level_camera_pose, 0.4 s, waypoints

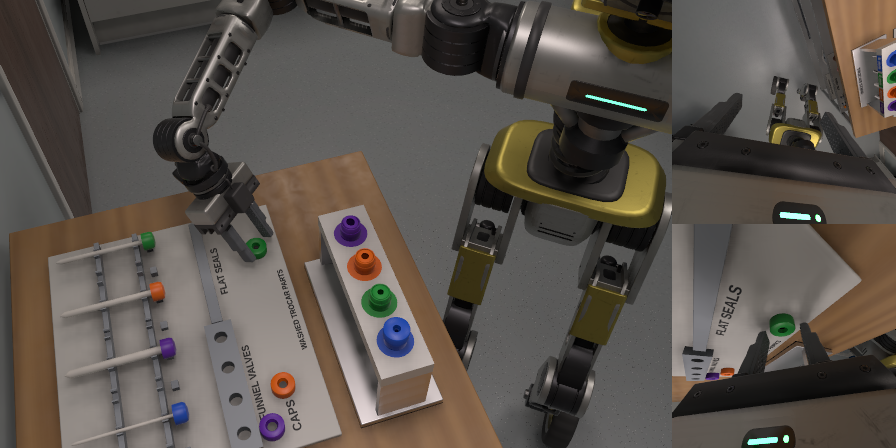R -130 877 653, 44 87 -22, 45 0 89, 44. L 414 528 418, 0 100 0, -93 0 37, 110. Base. Camera 910, 0 79 62, 100 0 0
R468719413544587478545500589044 L603632354500600500407500537110 B500500500

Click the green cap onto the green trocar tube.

R468721413545587478545500590044 L604632354
